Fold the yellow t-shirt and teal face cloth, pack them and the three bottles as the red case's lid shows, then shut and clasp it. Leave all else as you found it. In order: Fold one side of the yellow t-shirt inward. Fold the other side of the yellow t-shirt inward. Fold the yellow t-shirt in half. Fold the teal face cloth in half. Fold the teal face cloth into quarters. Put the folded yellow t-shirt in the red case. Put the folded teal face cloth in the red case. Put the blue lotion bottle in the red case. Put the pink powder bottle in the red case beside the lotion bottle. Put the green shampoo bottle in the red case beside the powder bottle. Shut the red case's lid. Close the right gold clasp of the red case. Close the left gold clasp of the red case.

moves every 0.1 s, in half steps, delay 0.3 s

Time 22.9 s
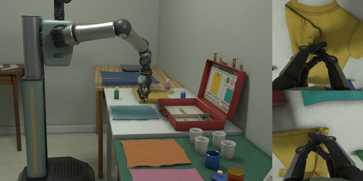C513 R515623719500600500401500486000t500503642i523484638m500514651r477484638e480513665 L520621782500600500599500514000t500492640i523514638m500479651r477516638e457517812

R498500500 L490502501
R496502500 L488504499
R496502500 L484506499
R496502500t500519485 L482508497
R496502500 L484506499
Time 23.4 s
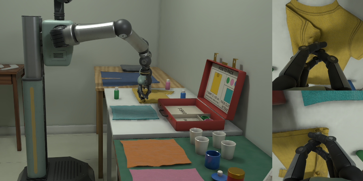C513 R515623719500600500401500486000t500504641i523484638m500513651r477484638e480513665 L519622782500600500599500514000t500491640i523514638m500478651r477516638e457518813

L488504499
R496500500 L490504499
hold
hold
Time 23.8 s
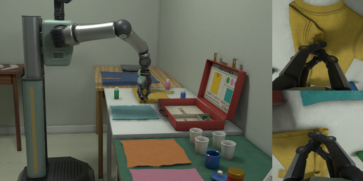C513 R515624719500600500401500486000t500504640i523484638m500513651r477484638e480513665 L516623782500600500599500514000t500492640i523514638m500479651r477516638e456518815

hold
Rt500517486m500472487 Lt500483486i500499500m500533486r500499501
Rt500509492i500510503m500478489r500510503 Lt500493493i500490503m500525489r500490504
Rt500488502i500526507m500499496r500526507 Lt500516503i500474507m500508494r500473508
Rt500469506i500538508m500513498r500538508 Lt500533505i500462508m500496496r500461508
Ri500530505m500512496r500530505 Lt500534506m500493496
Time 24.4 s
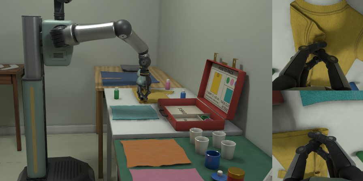C513 R515624719500600500401500486000t500506640i523484638m500514651r477484638e480513665 L515624782500600500599500514000t500492640i523514638m500479651r477516638e456518815

Rt500467507i500511503m500500498r500511503 Lt500531503i500479502m500490499r500479502
Rt500463504i500484497m500478494r500483497 Lt500515500m500495500
Rt500471501i500497500m500493499r500497500 Lr500495500
Rt500511496i500504500m500503500r500504500
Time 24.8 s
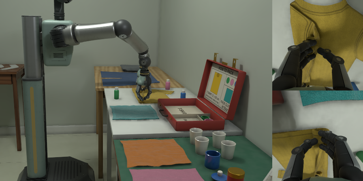C513 R515624719500600500401500486017t500486645i523515646m500521649r477515646e480513665 L515624782500600500599500514017t500514644i523483646m500479647r477484646e456518815

Rt500518495i500514501m500514501r500515501
Rt500516496i500514501m500514501r500514501
Rr500510500
Ri500506500
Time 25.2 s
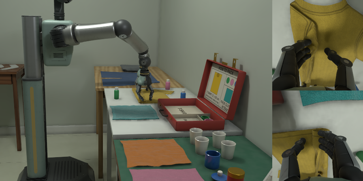C513 R515624719500600500401500486035t500462648i523515646m500515646r477514646e480513665 L515624782500600500599500514038t500529645i523474646m500473647r477474647e456518815

hold
hold
Rm500501500
hold
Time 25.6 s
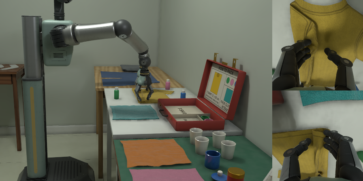C513 R515624719500600500401500486035t500473645i523525647m500525647r477525646e480513665 L515624782500600500599500514038t500529645i523474646m500473647r477474647e456518815

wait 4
R498494502 L498492500
R498488502 L498486500
R498480500 L498480502
R498476500 L498476502
R500474500 L500472500
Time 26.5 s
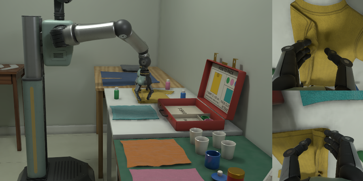C513 R515623719500600500401500486036t500472645i523526647m500526647r477526646e480513665 L516623782500600500599500514038t500529645i523474646m500473647r477474647e456518815

R500476500 L500472500
R500476500 L500474502
R500476500 L500474502
R500480500 L500478500
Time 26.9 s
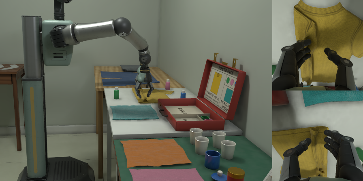C513 R515619719500600500401500486036t500472645i523526647m500526647r477526646e479511664 L516618782500600500599500514038t500529645i523474646m500473647r477473647e456515816

R498484502 L498484500
hold
hold
hold
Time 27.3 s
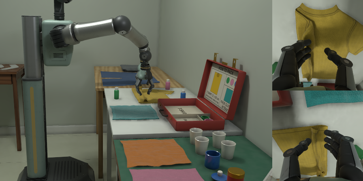C513 R515614719500600500401500487036t500472645i523526647m500526647r477526646e479508663 L516613782500600500599500514038t500529645i523474646m500473647r477473647e455512816

R498498500
hold
R498498502 L498498502
R490488525 L500492526
R480476557 L502484558
R475468577 L505478580e488484529
R475468577 L505478582
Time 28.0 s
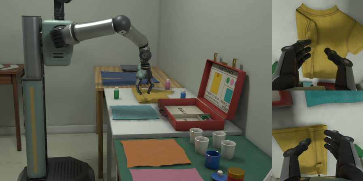C513 R515614720500600500401500487036t500472645i523526647m500526647r477526646e479507665 L516613782500600500599500514038t500529645i523474646m500473647r477473647e455511817

R481478551 L501484554
R491492517 L499494518
L498498498
hold
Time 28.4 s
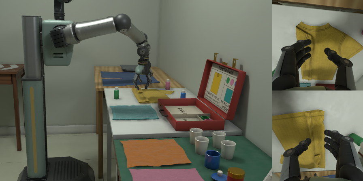C513 R511608733500600500401500486036t500472645i523526647m500526647r477526646e479505673 L518609797500600500599500514038t500529645i523474646m500473647r477473647e452508823

hold
hold
hold
hold
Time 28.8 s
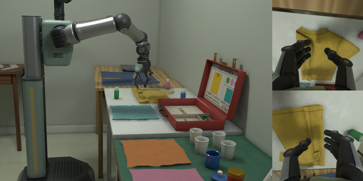C513 R510607736500600500401500487036t500472645i523526647m500526647r477526646e479505675 L518609799500600500599500514038t500529645i523474646m500473647r477473647e452508824

L496498500
hold
hold
hold
B504498500
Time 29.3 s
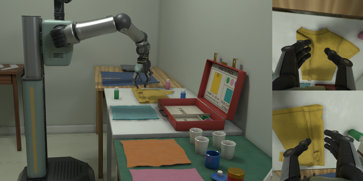C513 R510607736500600500401500486036t500472645i523526647m500526647r477526646e479505675 L517609799500600500599500514038t500529645i523474646m500473647r477473647e452508824

B512495500
B523491500
R504504498500500502500 B532487500
L506504498500500502500 B539484500
B544482500
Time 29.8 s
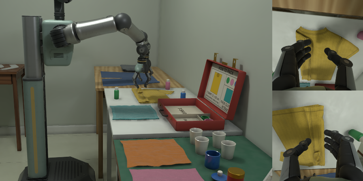C513 R511607735501600500401501486036t500472645i523526647m500526647r477526646e481505674 L519608799501600500599499514038t500529645i523474646m500473647r477473647e454508824

B547481500
L496496498 B545482500
B542483500
B538484500
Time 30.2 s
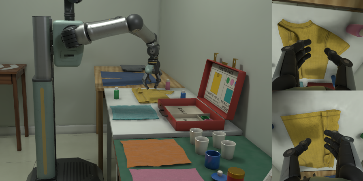C513 R530608732500600499401499486036t500472645i523526647m500526647r477526646e499505671 L537609796500600500599500514038t500529645i523474646m500473647r477473647e471508820

R496496500 B531487500
B523491500
B513495500
hold
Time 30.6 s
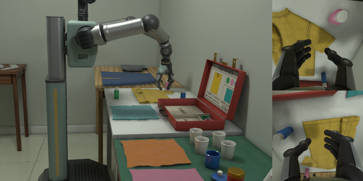C513 R551608727499600499401499486036t500472645i523526647m500526647r477526646e522505666 L559609791500600500599500514038t500529645i523474646m500473647r477473647e494508816

hold
hold
hold
hold
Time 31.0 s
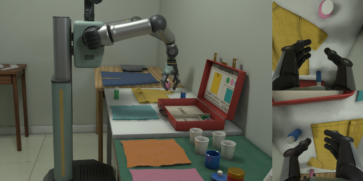C513 R556607726499600500401499486036t500472645i523526647m500526647r477526646e525505665 L564609790500600500599500514038t500529645i523474646m500473647r477473647e497508815

hold
hold
hold
hold
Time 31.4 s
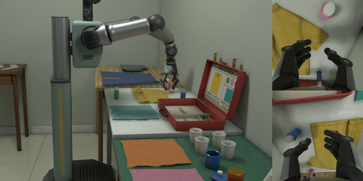C513 R556608727500600499401499486036t500472645i523526647m500526647r477526646e525505666 L564609790500600500599500514038t500529645i523474646m500473647r477473647e498508815

hold
R502524500500500502500 L502522500500500502500
R504548500500500504500 L504544502500500504500
R504556500500500506500 L504554502500502506500
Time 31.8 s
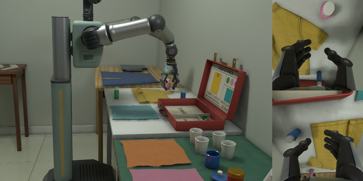C513 R556607727500600499401500486036t500472645i523526647m500526647r477526646e525505666 L564608790500600500599500514038t500529645i523474646m500473647r477473647e498508815

R502554500 L504550502
R500554500 L500550502500500502500e513552487
R498550498500500500500 L498546502
R500530500 L496530502
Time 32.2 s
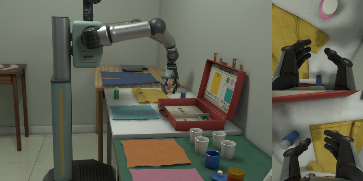C513 R557617727496600499401496487036t500472645i523526647m500526647r477526646e527513669 L565618790496600499599504514038t500529645i523474646m500473647r477473647e501516811

R498510500
hold
hold
hold
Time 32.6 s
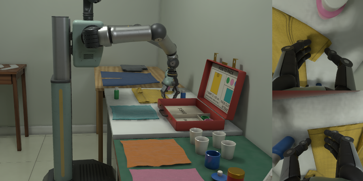C513 R557626727496600499401496486036t500472645i523526647m500526647r477526646e528517671 L565626791496600499599504514038t500529645i523474646m500473647r477473647e502522810

hold
hold
L498498500
hold
L498498498
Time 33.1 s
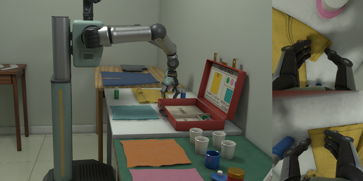C513 R557626727496600499401496487036t500472645i523526647m500526647r477526646e528517670 L565626791496600499599504514038t500529645i523474646m500473647r477473647e502522810

hold
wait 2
R498502500 L496502500
R498504500 L496504500
R498506498 L498506500
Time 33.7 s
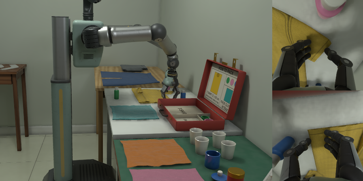C513 R557626727496600499401496487036t500472645i523526647m500526647r477526646e528517670 L565626791496600499599504514038t500529645i523474646m500473647r477473647e502522810

R498504498 L498504500
R496504500 L496504500
R496504500t500499500 L496506500
R496506500 Lt500500501
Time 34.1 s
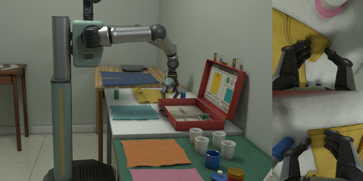C513 R557627727496600499401496487036t500472645i523526647m500526647r477526646e528518671 L565627791496600499599504514037t500529644i523474646m500473647r477473647e502523810

R498506500 L496504500
hold
hold
Rt500501500i500499500m500498500r500499500 Lt500498500i500501500m500502500r500502500
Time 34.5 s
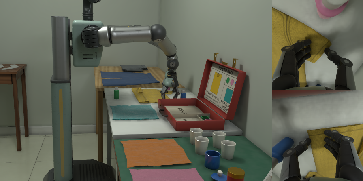C513 R557627727496600499401496487036t500472645i523526646m500526647r477526646e528518671 L565627791496600499599504514037t500528645i523474646m500473647r477473647e502523810

R496504500t500504500i500496500m500495500r500496500 L494504500t500495500i500504500m500505500r500505500
R494504500 L492504500
R492504500i500496500m500495500r500496500 L490504499t500495500i500504500m500505500r500505500
R492504498t500504500i500496500m500495500r500496500 L490504499t500495500i500504500m500505500r500505500
R492504498t500504500i500496500m500495500r500496500 L492504500t500495500i500504500m500505500r500505500
R492504498t500504500i500496500m500495500r500496500 L492504500i500504500m500505500r500505500
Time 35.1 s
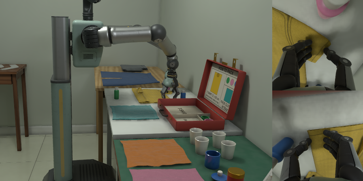C513 R557627727496600499401496487031t500474645i523523646m500523647r477523646e528518671 L565627791496600500599504514030t500525645i523477646m500477647r477477647e502523810

R492504498t500504500i500496500m500495500r500496500 L492504500t500496500i500504500m500505500r500505500
R492504500t500504500i500496500m500495500r500496500 L492504500t500496500i500504500m500505500r500505500
R492504500t500504500i500496500m500495500r500496500 L492504500t500496500i500504500m500505500r500505500
R492504498t500504500i500496500m500495500r500496500 L492504500t500496501i500504501m500505500r500505500
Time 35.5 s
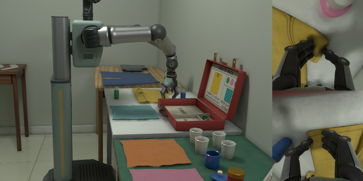C513 R556627727496600499401496487023t500477645i523519646m500518646r477519646e528518670 L564627790496600499599504514020t500520645i523482646m500482647r477483647e501522811

R492504498t500504500i500496500m500495500r500496500 L492504500t500496501i500504501m500505500r500505500
Rt500504500m500495500r500496500 Lt500496500i500504500m500505500r500505500
R494504498t500505500i500496500m500495500r500496500 L494504500t500495500i500505500m500505500r500505500
R492504498m500495500r500496500 L492504500t500495500i500505500m500505500r500505500
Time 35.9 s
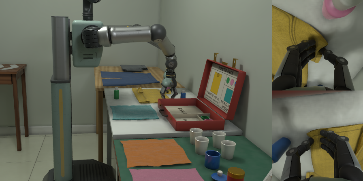C513 R555627726496600499401496487014t500481645i523514646m500513646r477514646e528518669 L562627790496600499599504514011t500516645i523486647m500487647r477488647e501522812

Rt500505500i500497500m500496500r500496500 Lt500495500m500505500r500505500
Rt500505500i500497500m500496500r500496500 Lt500495500i500505500m500505500r500505500
Ri500497501m500495500r500496501 Lt500495500i500505500m500506500r500505500
R498506500t500505500i500497501r500496501 Lt500499500i500505500m500501500r500506500
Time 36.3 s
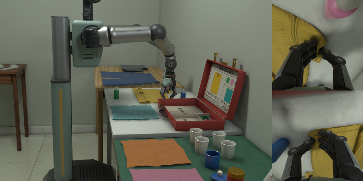C513 R554627726496600499401496487006t500485645i523510646m500508646r477510646e528518669 L562627790496600499599504514002t500511645i523491647m500492647r477493647e501522813

Rt500506500i500496501m500499500r500496501 Lt500499499i500505500m500501499
Rt500501499i500495500m500500499r500494500 Lt500496498i500501499m500504498r500501499
Ri500494500m500500499r500494499 Lt500484493i500506497m500510496r500506496
Ri500494500 Lt500473485i500511494m500516493r500512493
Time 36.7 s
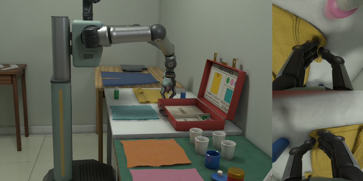C513 R554627726496600499401496487004t500486646i523508647m500507647r477506647e528518669 L562627790496600499599504514001t500511646i523496647m500492648r477497647e501522813

Rt500511496i500497498m500495498r500496498 Lt500466478i500515492m500521490r500516491
Rt500523489i500492495m500488495r500491495 Lt500467478
Rt500533481i500487492m500482492r500485491 Lr500507496
Rt500533479i500487492m500481491r500485491 Li500502499
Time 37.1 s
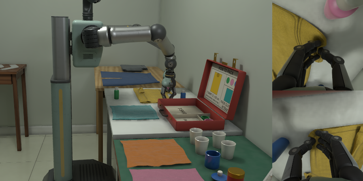C513 R554627726496600499401496487005t500485645i523502647m500508647r477502647e528518669 L562627790496600499599504514000t500509645i523503643m500491647r477504643e501522813

Ri500491495m500480491r500488493
R496506498t500529481r500492496 Lt500473481m500527489
Ri500499500r500494497
R496504498 L494500502
